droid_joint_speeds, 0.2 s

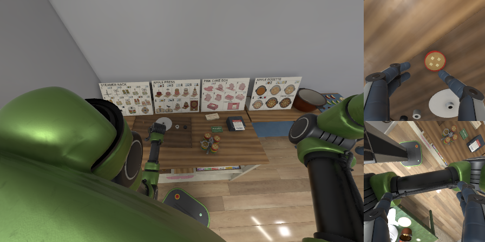R joints -4 76 129 -3 115 2, 274 -202 1500, 0 0 -100, 100 0 0, 126, tips 0 -75 146, 12 74 147, -12 74 147. L joints 30 -13 112 -31 -74 -126, 351 433 868, 0 -1 -100, 16 99 -1, 56, tips 0 37 145, 12 -36 147, -12 -36 147. Torso joints 709. Base. Head 33 54. Camera 95 40 1706, 49 32 -81, 54 -84 0

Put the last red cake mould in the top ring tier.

[0.00, 0.00, 0.00, 0.00, 0.00, 0.00, 0.00, 0.000, 0.000, 0.000, 0.000, 0.000, 0.000, 0.000, 0.000, 0.000, 0.19, 0.06, -0.09, 0.05, 0.06, -0.09, 0.56, 0.000, 0.000, 0.000, 0.000, 0.000, 0.000, 0.000, 0.000, 0.000, 0.000, 0.000, 0.000, 0.00, 0.00, 0.00]
